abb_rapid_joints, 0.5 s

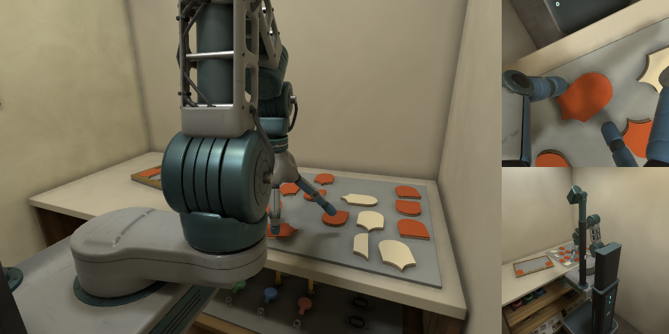R joints 77 -84 3 138 0 39 -14, 353 -129 49, 0 1 -100, 93 36 0, 67, tips 0 -43 157, 124 0 138, 0 43 157, -124 0 138. Torso joints 588. Base. Camera -201 -356 379, 84 43 -33, 44 -90 -5
MoveAbsJ [77.1,-84.1,3.1,137.8,-0.4,39.1,-14.0], vmax, fine, tool0;
g_MoveTo 66.6;
Set_thumb [0.0,-42.8,157.1];
Set_index [123.8,0.0,138.3];
Set_middle [0.0,42.9,157.5];
Set_ring [-123.8,0.0,138.0];
Set_torso [588.2];
Set_base [0.0,0.0,0.0];

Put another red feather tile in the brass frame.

MoveAbsJ [81.0,-88.3,9.8,136.5,-0.1,33.7,-14.0], vmax, fine, tool0;
g_MoveTo 55.1;
Set_thumb [0.0,-39.1,157.3];
Set_index [122.9,0.0,138.3];
Set_middle [0.0,35.8,156.4];
Set_ring [-122.8,0.0,139.0];
Set_torso [589.0];
Set_base [0.1,0.0,0.0];
